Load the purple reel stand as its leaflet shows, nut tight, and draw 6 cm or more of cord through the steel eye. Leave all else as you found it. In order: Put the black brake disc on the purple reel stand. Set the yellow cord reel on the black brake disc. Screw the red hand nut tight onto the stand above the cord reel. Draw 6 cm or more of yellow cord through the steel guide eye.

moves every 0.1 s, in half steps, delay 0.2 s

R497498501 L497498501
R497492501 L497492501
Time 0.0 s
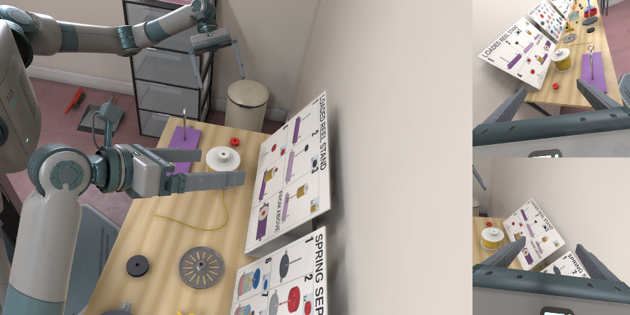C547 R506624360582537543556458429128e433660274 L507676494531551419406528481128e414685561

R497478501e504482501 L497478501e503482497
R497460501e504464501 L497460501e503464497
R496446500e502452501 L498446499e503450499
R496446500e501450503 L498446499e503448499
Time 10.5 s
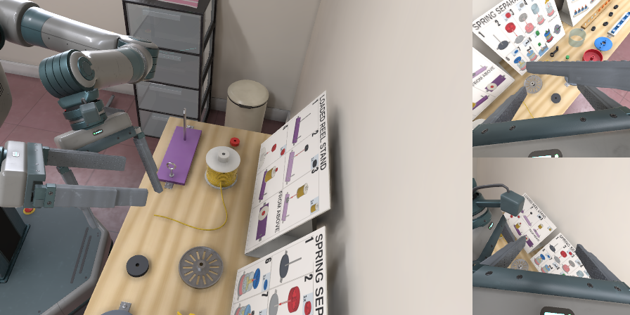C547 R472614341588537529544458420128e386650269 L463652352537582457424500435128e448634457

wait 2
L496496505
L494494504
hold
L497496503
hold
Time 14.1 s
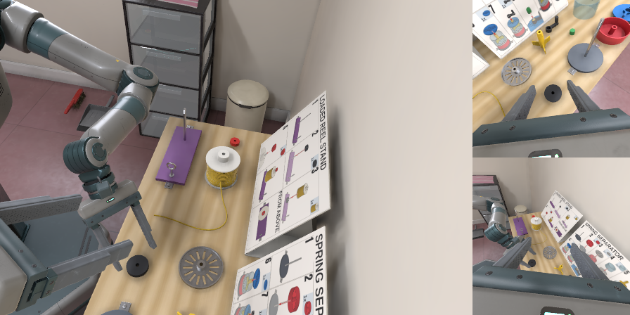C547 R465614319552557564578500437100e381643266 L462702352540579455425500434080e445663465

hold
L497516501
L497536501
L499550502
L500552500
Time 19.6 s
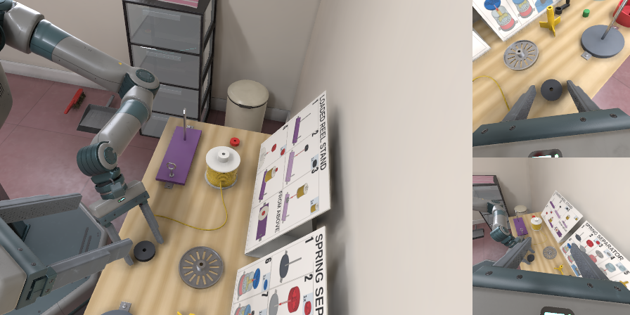C547 R465613319552557564578500437100e381643266 L465715362542580457428500431080e443672475

L497498501500500500460
L497498501500500500460
L497494501500500500490
L499474504500496500490
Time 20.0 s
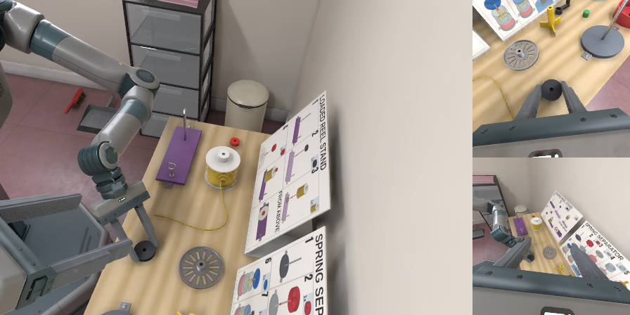C547 R465613319552557564578500437100e381643266 L465715362541580457428500431050e443672475

L501454513500494500490
L505436541500488500500
L512430574500484500500e519464544
L516428601500480500500e519464566
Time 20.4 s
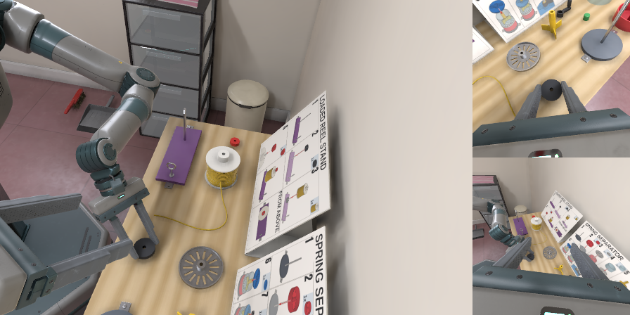C547 R465613319552557564578500437100e381643266 L465711362542580457429500430050e444671475

L518430617500478500500e518462578
L518430621500478500500
L519430624500478500500
L519430624502478501500
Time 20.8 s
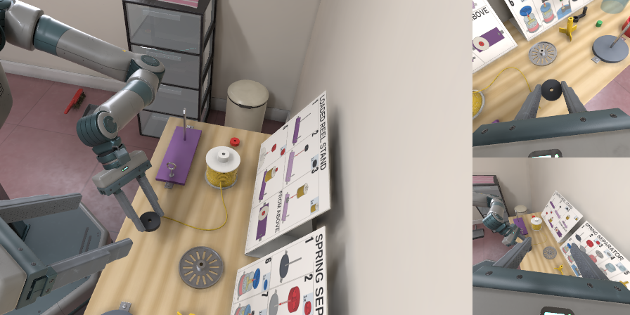C547 R465613319552557564578500437100e381643266 L467700378546580462437499422050e447665484

L519432626502478501500
L519432626502478501500
L518432628500478500500
L518432628500478500500
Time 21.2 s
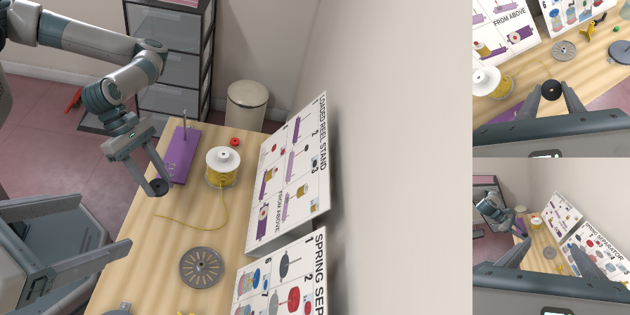C547 R465613319552557564578500437100e381643266 L471689397550580467447499415050e448660498

L520430628502478501500
L520430628502478501500
L520430627503478499500e485432597
L518436628501478498500e477420605
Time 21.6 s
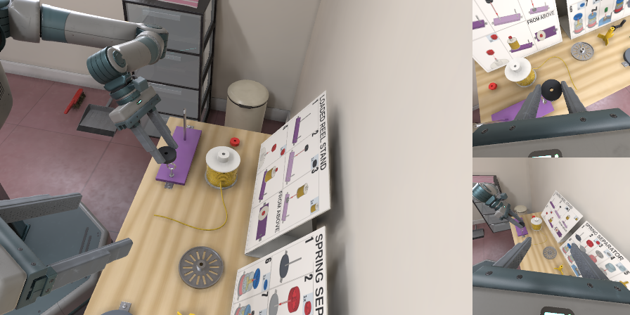C547 R465613319552557564578500437100e381643266 L474678417554580474457499410050e447654513

L519444630500478500500e469430604
L517468634500478500500e458462606
L519494637499476502500e449490600
L516522631500478500500
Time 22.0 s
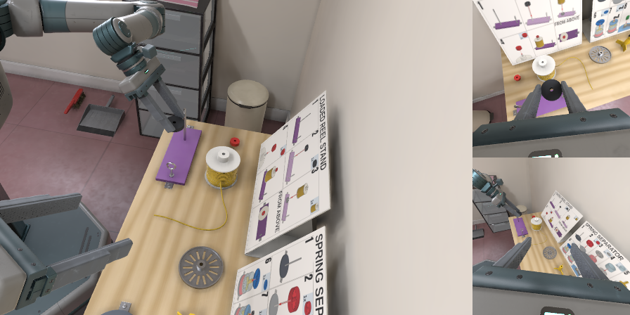C547 R465613319552557564578500437100e381643266 L477669437557580480468500405050e444643529

L516542621502478501500
L513544598502482501500
L508538572
L504524545500492500500
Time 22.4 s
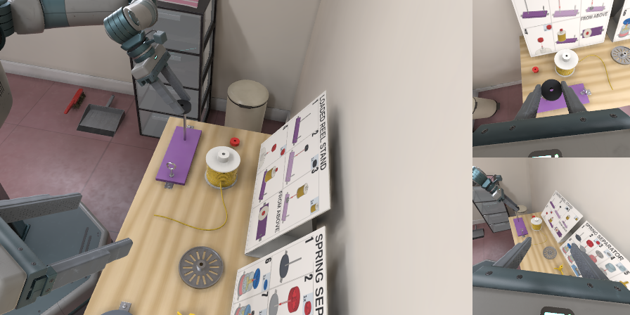C547 R465613320552557564578500437100e381643266 L480672458558580487480499402050e435643545

hold
hold
hold
hold
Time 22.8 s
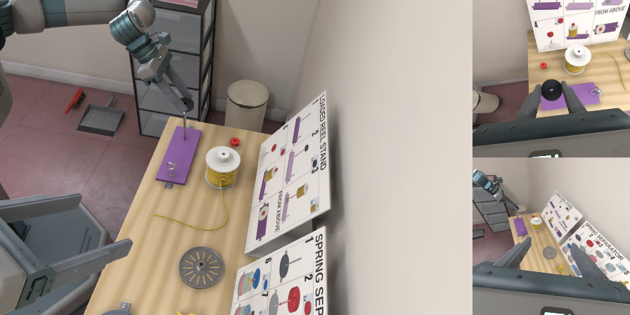C547 R465613319552557564578500437100e381643266 L481676465559580490484500401050e430646552

L496502500
L494506500
L494510500
L496512500
L496514500
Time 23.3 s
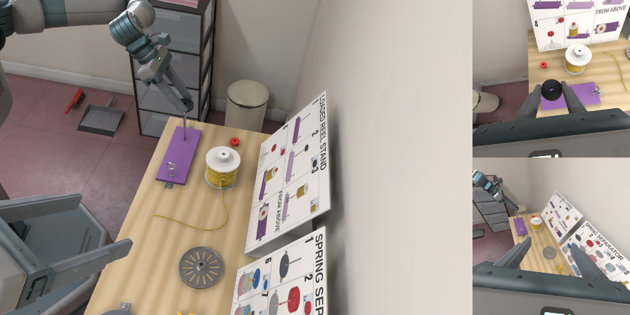C547 R465613319552557564578500437100e381643266 L481677465559580490484500401050e430647552

L497514501
L497510501
hold
hold
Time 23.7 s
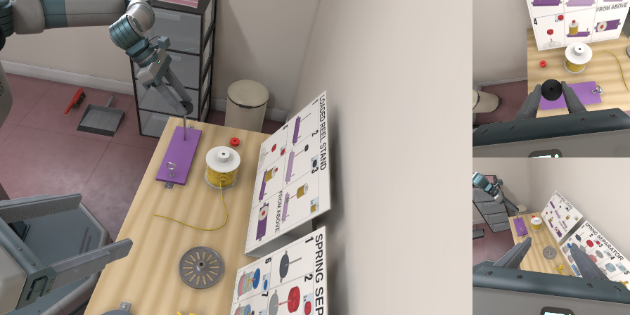C547 R465613319552557564578500437100e381643266 L481679465559580490484500401050e429648552

hold
L497518501
L497540501
L497570501
L499588502e480552507
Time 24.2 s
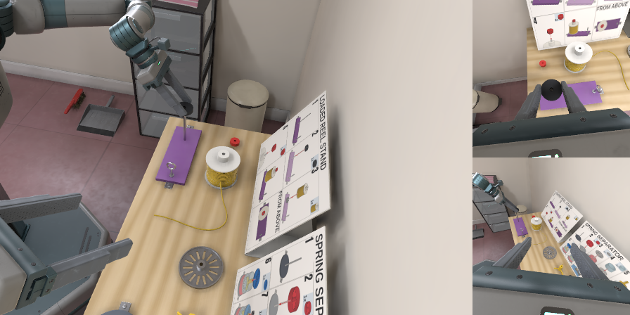C547 R465613319552557564578500437100e381643266 L481680464559580490484500401050e429649552

L499602504e475558507
L497606501e474558507
L497598501
L497584503
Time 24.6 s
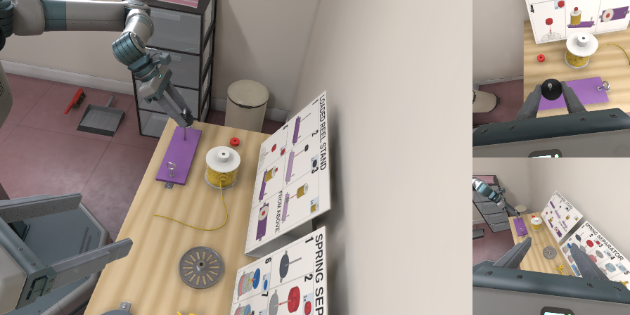C547 R465613319552557564578500437100e381643266 L481693465559580491484500401049e426657553

L497564503
L497548501
L497530501
hold
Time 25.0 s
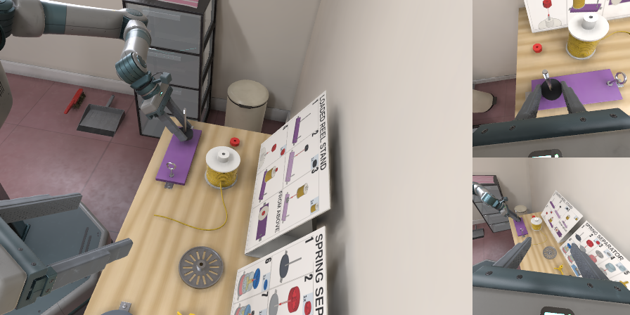C547 R465613319552557564578500437100e381643266 L481708465559580490484500401049e423665553

hold
hold
hold
hold
